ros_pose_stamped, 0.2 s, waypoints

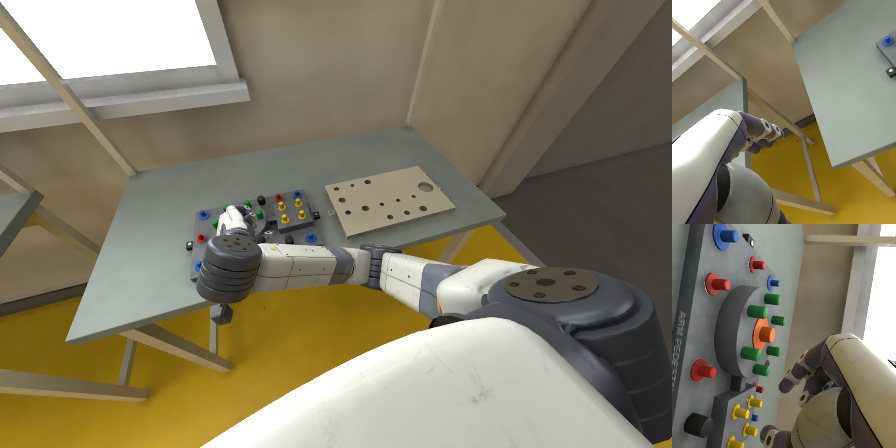R 485 -37 132, 44 -63 -64, 82 58 0, 20, tips 15 22 124, 15 72 125, 7 43 73, -10 41 64, -22 40 58. L 373 399 325, 0 0 -100, -100 0 0, 96, tips 15 12 123, 21 -106 124, 4 -106 125, -13 -107 122, -28 -104 102. Base. Head -28 50. Camera 118 -37 542, 56 -30 -77, -47 -88 0
right_pose: {position: {x: 0.4846, y: -0.0373, z: 0.1324}, orientation: {x: 0.418, y: 0.803, z: -0.194, w: 0.377}}
right_gripper: {position: 0.0201}
right_thumb: {thumb_x: 0.0147, thumb_y: 0.0222, thumb_z: 0.1239}
right_index: {index_x: 0.0149, index_y: 0.0716, index_z: 0.1252}
right_middle: {middle_x: 0.0066, middle_y: 0.0431, middle_z: 0.0734}
right_ring: {ring_x: -0.0101, ring_y: 0.0405, ring_z: 0.0640}
right_little: {little_x: -0.0217, little_y: 0.0401, little_z: 0.0581}
left_pose: {position: {x: 0.3730, y: 0.3987, z: 0.3246}, orientation: {x: -0.707, y: 0.708, z: 0.000, w: 0.000}}
left_gripper: {position: 0.0960}
left_thumb: {thumb_x: 0.0150, thumb_y: 0.0120, thumb_z: 0.1231}
left_index: {index_x: 0.0211, index_y: -0.1056, index_z: 0.1242}
left_middle: {middle_x: 0.0040, middle_y: -0.1062, middle_z: 0.1253}
left_ring: {ring_x: -0.0126, ring_y: -0.1069, ring_z: 0.1215}
left_little: {little_x: -0.0282, little_y: -0.1044, little_z: 0.1022}
base: {forward: 0.0000, left: 0.0000, turn_left: 0.000}
head: {pan: -0.493, tilt: 0.875}

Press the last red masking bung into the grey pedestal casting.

right_pose: {position: {x: 0.4773, y: -0.0422, z: 0.1419}, orientation: {x: 0.418, y: 0.801, z: -0.198, w: 0.380}}
right_gripper: {position: 0.0204}
right_thumb: {thumb_x: 0.0147, thumb_y: 0.0218, thumb_z: 0.1241}
right_index: {index_x: 0.0148, index_y: 0.0711, index_z: 0.1252}
right_middle: {middle_x: 0.0066, middle_y: 0.0433, middle_z: 0.0735}
right_ring: {ring_x: -0.0101, ring_y: 0.0406, ring_z: 0.0654}
right_little: {little_x: -0.0211, little_y: 0.0400, little_z: 0.0587}
left_pose: {position: {x: 0.3728, y: 0.3990, z: 0.3246}, orientation: {x: -0.707, y: 0.708, z: 0.000, w: 0.000}}
base: {forward: 0.0001, left: 0.0002, turn_left: 0.000}
head: {pan: -0.492, tilt: 0.875}
